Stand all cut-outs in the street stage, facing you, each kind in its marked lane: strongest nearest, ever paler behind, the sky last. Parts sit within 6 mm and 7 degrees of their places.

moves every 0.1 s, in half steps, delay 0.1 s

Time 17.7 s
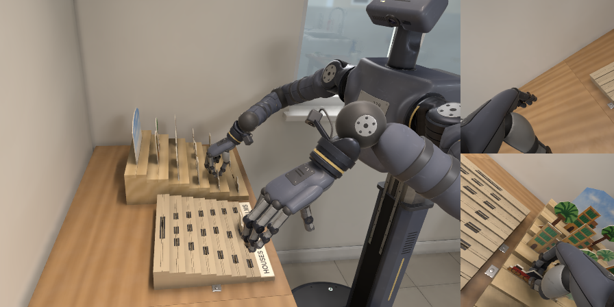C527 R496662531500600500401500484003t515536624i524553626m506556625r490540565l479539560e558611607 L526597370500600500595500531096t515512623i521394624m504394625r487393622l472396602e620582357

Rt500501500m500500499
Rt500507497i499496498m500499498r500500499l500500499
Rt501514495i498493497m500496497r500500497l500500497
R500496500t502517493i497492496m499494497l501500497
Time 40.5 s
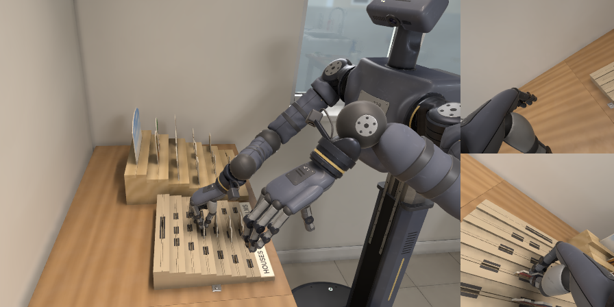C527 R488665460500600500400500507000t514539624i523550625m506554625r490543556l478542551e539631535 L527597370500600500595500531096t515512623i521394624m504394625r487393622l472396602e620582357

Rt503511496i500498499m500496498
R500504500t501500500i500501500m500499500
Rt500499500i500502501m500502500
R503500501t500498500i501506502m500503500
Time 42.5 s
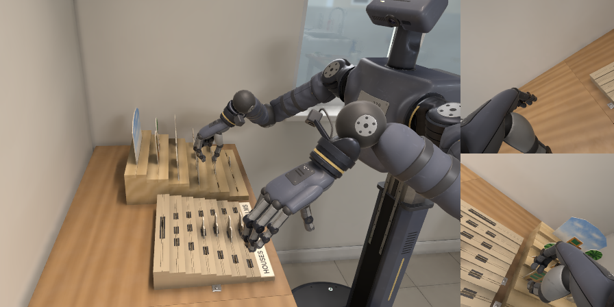C527 R489636515500600500400500495020t515530625i523564625m506564625r490540566l479539560e542622581 L526597370500600500595500531096t515512623i521394624m504394625r487393622l472396602e620582357

R501496609499496498500
R503500608499496498500
R503504608500494500500
R503508608500494500500
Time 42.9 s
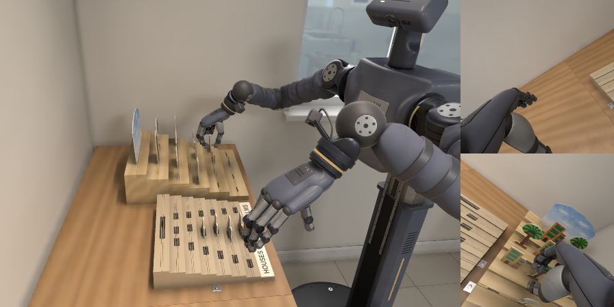C527 R489636538500600500400500491020t515530625i523564625m506564625r490540566l479539560e554612604 L526597370500600500595500531096t515512623i521394624m504394625r487393622l472396602e620582357

R500510594500496500500e560392575
R500510567500496500500e538386553
R499512547e514370533
R500512540500498500500e496332513
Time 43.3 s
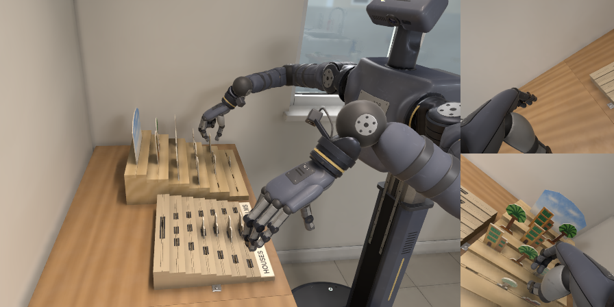C527 R490638555500600500401500488020t515530625i523564625m506564625r490540566l479539560e567590620 L527597370500600500595500531096t515512623i521394624m504394625r487393622l472396602e620582357

R501512542500496500500e491344496
R500524558500496500500
R502542575500496500500
R500552567
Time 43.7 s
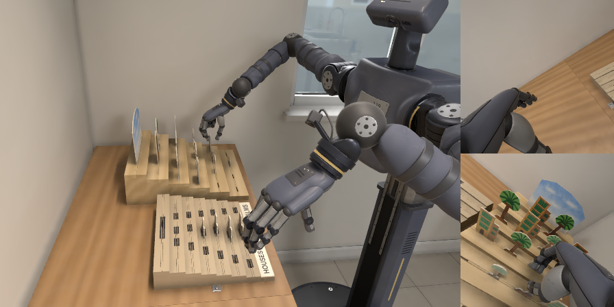C527 R490643568500600500401500485020t515530625i523564625m506564625r490540566l479539560e566559621 L527597370500600500595500531096t515512623i521394624m504394625r487393622l472396602e620583357

R499556543
R501550520
R501540506
R499524498
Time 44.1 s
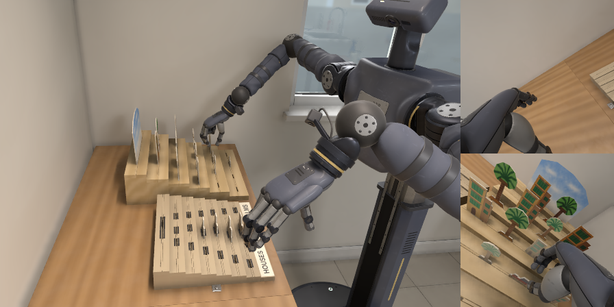C527 R490654576500600500401500484020t515530625i523564625m506564625r490540566l479539560e567560621 L526597370500600500595500531096t515512623i521394624m504394625r487393622l472396602e620583357

hold
hold
hold
R500512500
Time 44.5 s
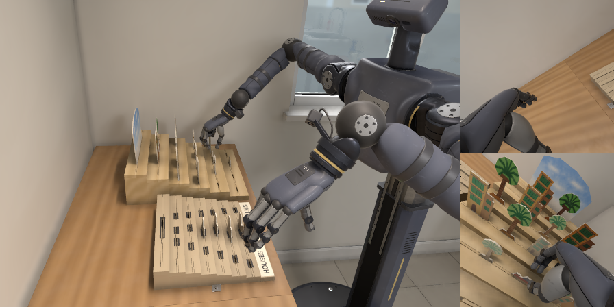C527 R490656576500600500401500484020t515530625i523564625m506564625r490540566l479539560e567564622 L526597370500600500595500531096t515512623i521394624m504394625r487393622l472396602e620583357

R503526501
R503536501
R500538500t500506499i500497500m500497500
R500532500i500496500m500496500
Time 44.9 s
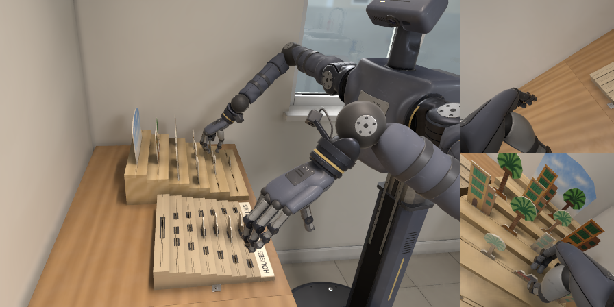C527 R490661576500600500401500484020t515530625i523564625m506564625r490540566l479539560e567569622 L526597370500600500595500531096t515512623i521394624m504394625r487393622l472396602e620583357

R500524500t500506499i500496500m500496500
Rt500504500i500496500m500496500
R500504500i500496500m500496500
Rt500502500i500495500m500496500
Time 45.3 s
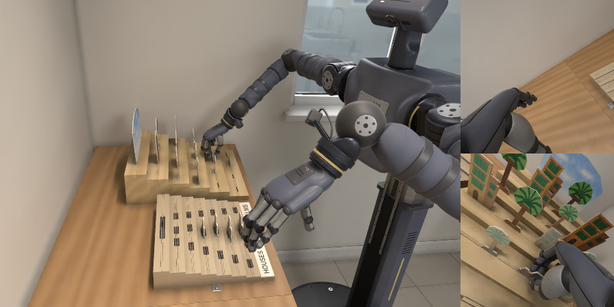C527 R490666576500600500401500484007t515537624i523559625m506559625r490540566l479539560e567575622 L526597370500600500595500531096t515512623i521394624m504394625r487393622l472396602e620583357

Rt500503500i500495500m500496500
Rt500503500i500495500m500496500
Rt500503500i500495500m500496500
Rt499500500i500499500m500498500
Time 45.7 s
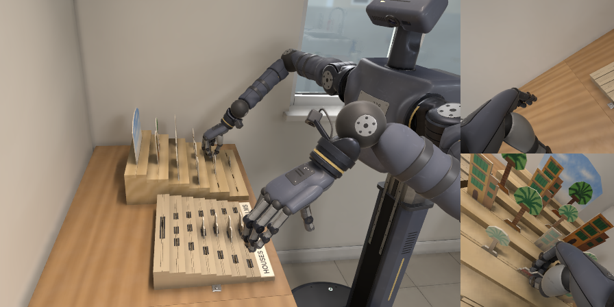C527 R490666576500600500401500484001t515538624i524554626m506555625r490540566l479539560e567575622 L526597370500600500595500531096t515512623i521394624m504394625r487393622l472396602e620583357

R502500499t500507497i499497498m500498498r500500499l500500499
Rt501514495i498494497m500496497r500500497l501500497
R500498500t502518493i498492496m500494496
R500480500t502516494r500500497l501501497
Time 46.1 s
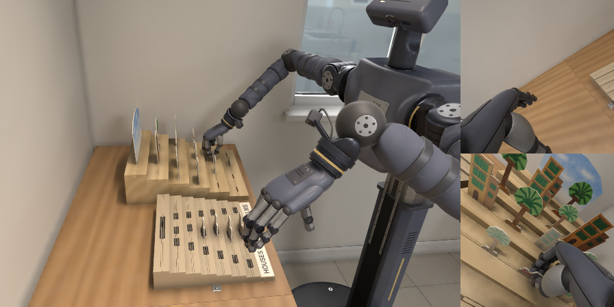C527 R490666576500600500401500484000t515540624i523553625m506554625r490540564l479539558e567575622 L526597370500600500595500531096t515512623i521394624m504394625r487393622l472396602e620583357

R500460500r500500497l501500497
R501442497l500500498
R499430489i498492497m499493497r500500497l500500498
R497420472
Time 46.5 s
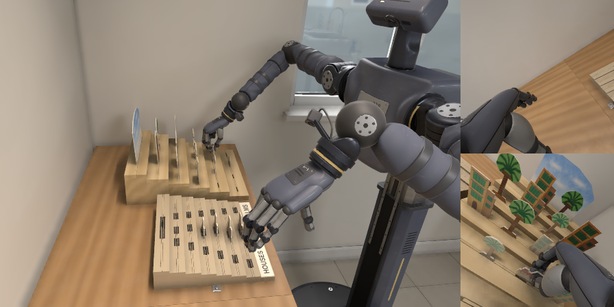C527 R490657575500600500401500484000t515540624i524553625m507554624r490540561l479539555e567567622 L526597370500600500595500531096t515512623i521394624m504394625r487393622l472396602e620583357

R494416454499500503500r500501497l500501498e499458494
R493426434
R493440423
R493458432r499501499l500501499e501656506
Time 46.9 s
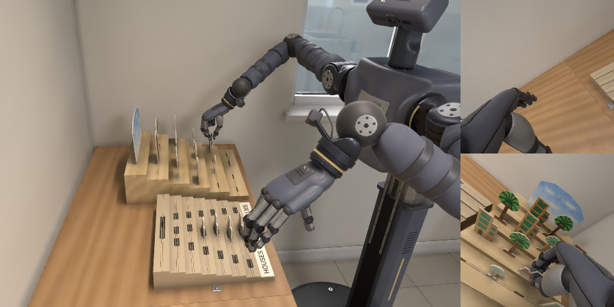C527 R489640564499600500401499484000t515540624i523553625m507554625r490541558l479540552e566560621 L527597370500600500595500531096t515512623i521394624m504394625r487393622l472396602e620582357

R493474443e492664488
R493480441499500503500
R492482430r500501499l500501499
R492484412
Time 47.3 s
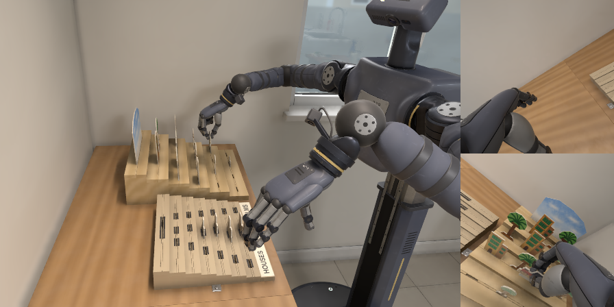C527 R487634550498600499401498485000t515540624i523553625m507554625r490542557l478541552e564590619 L526597371500600500595500531096t515512623i521394624m504394625r487393622l472396602e620582357

R489486398
R489490394501500502500
R490496395
R491500397499500503500
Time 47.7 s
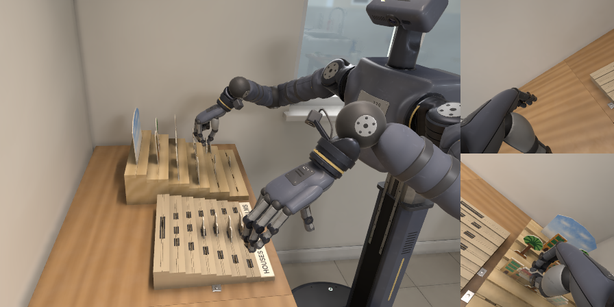C527 R485631531498600500401498484000t515540624i523553625m507554625r490542556l478542551e550610601 L526597370500600500595500531096t515512623i521394624m504394625r487393622l472396602e620582357

R490504395
R490510395499500503500
R489514398
R489518398
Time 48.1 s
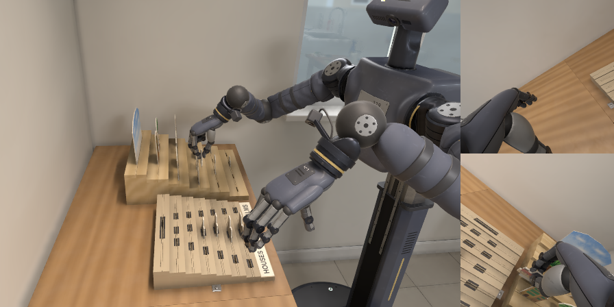C527 R483633505496600499401496484000t515540624i523553625m507554625r490542556l478542551e538618580 L526597370500600500595500531096t515512623i521394624m504394625r487393622l472396602e620582357

R490522400499500503500
R490528400
R491534402e486508420
R491542406e492506426
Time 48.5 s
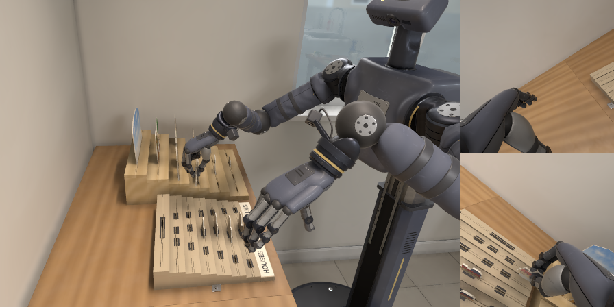C527 R480638483495600499401495484000t515540624i523553625m507554625r490542556l478542551e533622560 L526597370500600500595500531096t515512623i521394624m504394625r487393622l472396602e620582357

R491548415499500503500
R493556428
R496558448
R497554472
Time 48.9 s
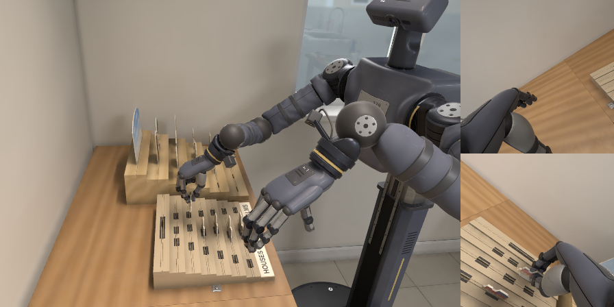C527 R478649465494600500401494484000t515540624i523553625m507554625r490542556l478542551e532623545 L526597370500600500595500531096t515512623i521394624m504394625r487393622l472396602e620582357

R499548489
R501540497
R500526500
hold
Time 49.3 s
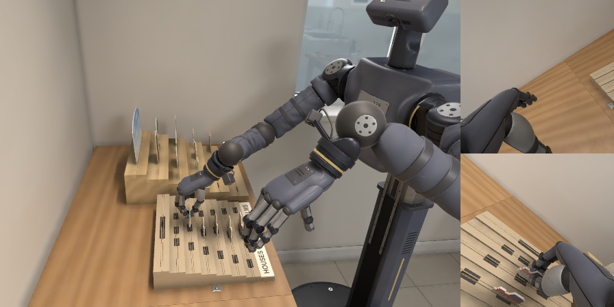C527 R478659463494600499401494485000t515540624i523553625m507554625r490542556l478542551e535627541 L526597370500600500595500531096t515512623i521394624m504394625r487393622l472396602e620582357

R501502502
hold
hold
hold
R500500500
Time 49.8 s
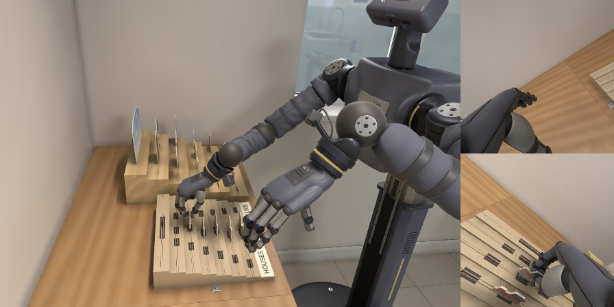C527 R478659463494600499401494485000t515540624i523553625m507554625r490542556l478542551e535627542 L526597370500600500595500531096t515512623i521394624m504394625r487393622l472396602e620582357

R500504500498500496500
R500508500499502494500
R501510502
R500510500501502497500
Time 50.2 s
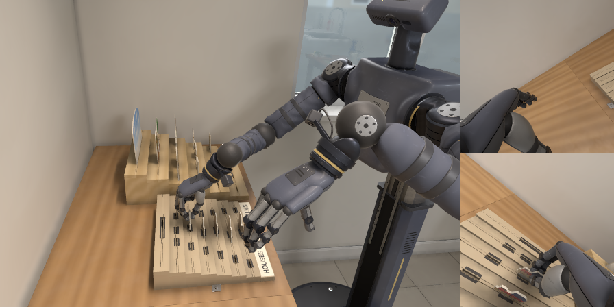C527 R478661463497600499401497485000t515540624i523553625m507554625r490542556l478542551e535627541 L526597370500600500595500531096t515512623i521394624m504394625r487393622l472396602e620582357

R498510501
R500510500
R501510502
R500510500t503515494r500501499
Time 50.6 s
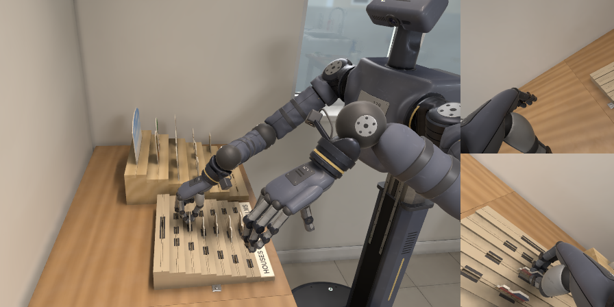C527 R478663463498600499401497486000t515540624i523553625m507554625r490542556l478542551e536628541 L526597370500600500595500531096t515512623i521394624m504394625r487393622l472396602e620582357

R500508500
R500508500
hold
hold
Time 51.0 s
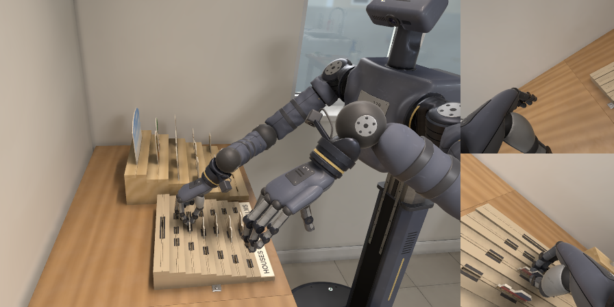C527 R478665463497600499401497486000t516540624i523553625m507554625r490543556l478542551e536628541 L526597370500600500595500531096t515512623i521394624m504394625r487393622l472396602e620582357

Rt502511496i499494498m499495497
R500504500t501504499i500498499m500498499
R500502500t500499500i500501500m500501500
R500496500t500498500i500502500m500502500
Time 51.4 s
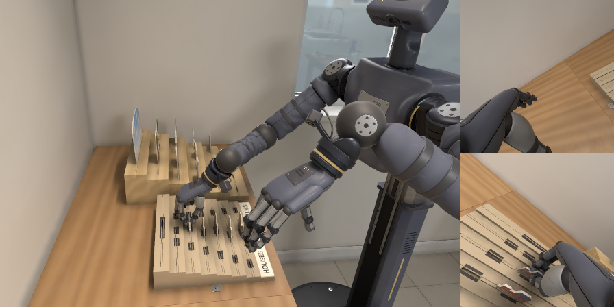C527 R478665463497600499401497486000t516540624i524554625m506554625r490543556l478542551e536628541 L527597370500600500595500531096t515512623i521394624m504394625r487393622l472396602e620582357

R500478500t500497500i500503500m500503500
R500458500t500496500i500504500m500504500e487484505
R502442508t500493500i500508500m500508500r500498504l500498504e482480509
R506432521t500494500r500499503l500499503e484482517
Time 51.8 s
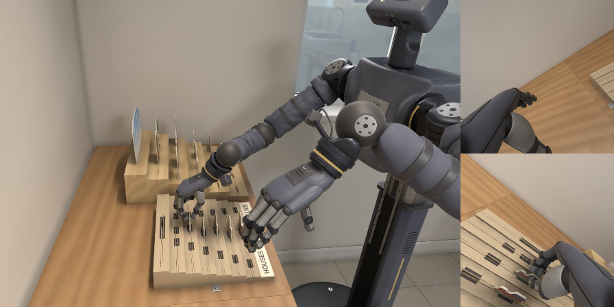C527 R478659463497600499401497486007t515536624i524558625m506558625r490543556l478542551e535627541 L526597370500600500595500531096t515512623i521394624m504394625r487393622l472396602e620582357

R513430547t500495500i500505500r500498506l501498505e489488539
R518438571l501500503e494492564
R521452590l500500503e502494580
R525464599r500500502l500500502
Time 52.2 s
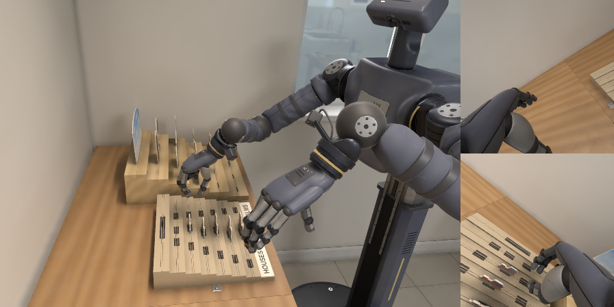C527 R481644475497600499401497486019t515530624i524564625m506564625r490540562l478540556e532624549 L526597370500600500595500531096t515512623i521394624m504394625r487393622l472396602e620583357

R528476605501498497500r500500502
R526484605r500500502l500500501
R526488605r500500502l501500501
R527494607r500500502
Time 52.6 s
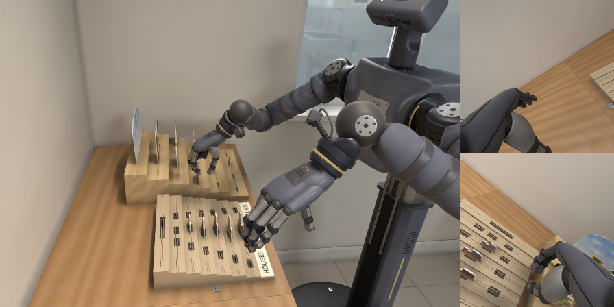C527 R487639497498600499401497485019t515530624i524564625m506564625r490540564l478540558e536623569 L526597370500600500595500531096t515512623i521394624m504394625r487393622l472396602e620582357

R527498607
R527500607l500499501e552462608
R526504605501500497500e559448609
R526508605
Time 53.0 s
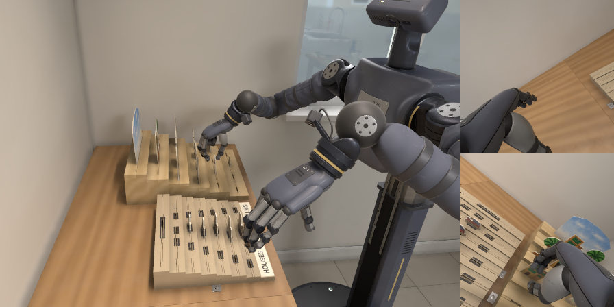C527 R493639521498600499401498485019t515530624i524564625m506564625r490540566l479539559e547618593 L526597370500600500595500531096t515512623i521394624m504394625r487393622l472396602e620583357

R528510605
R527512603
R523512589
R517512574502500499500
